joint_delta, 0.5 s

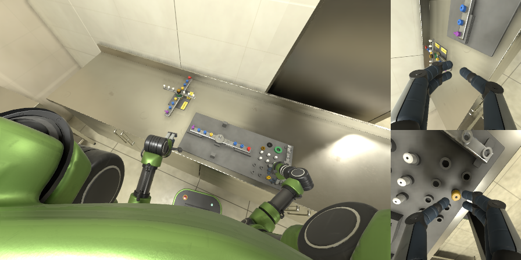R joints 39 -13 104 34 -77 111, 361 -380 62, -6 -3 -100, -89 -45 7, 23, tips 0 -21 145, 12 19 147, -12 20 147. L joints 0 -30 136 0 -96 0, 394 220 212, 77 0 -64, -64 0 -77, 13, tips 0 16 145, 12 -14 146, -12 -14 146. Torso joints 824. Base. Camera 94 16 941, 46 12 -88, 24 -97 0

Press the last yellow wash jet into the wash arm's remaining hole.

R497499473499531490498t500502500i500498500m500497500 L500500500500500500501t500500500i500500500m500500500 B500500500
